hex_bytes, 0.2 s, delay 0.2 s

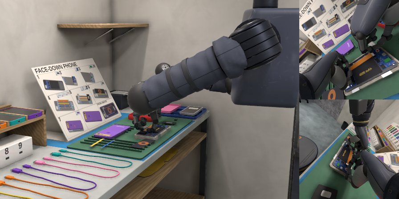R 26 402 1526, -3 100 -7, -41 -7 -91, 0, tips 17 39 106, 20 51 108, 6 44 68, -10 41 60, -21 40 55. L -18 421 1420, -3 100 1, 91 3 -41, 4, tips 18 -33 107, 18 -59 108, 7 -45 66, -10 -42 59, -21 -41 53. Base. Camera 1291, 0 20 98, 100 0 0

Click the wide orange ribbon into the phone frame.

7FA8C9856800800800FFD800800800800800800800800800800800800800800800800800800800800800FF8800800800800800800800800800800800800800800800800800800
